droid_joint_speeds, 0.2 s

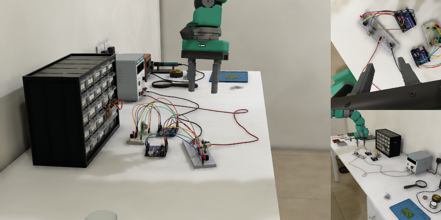R joints -58 24 27 5 -5 27 110, 694 258 150, 5 18 -98, 97 -26 0, 50. Torso joints 343. Camera 591 1379 437, 17 -94 -29, -99 -17 -3

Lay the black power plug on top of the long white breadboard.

done
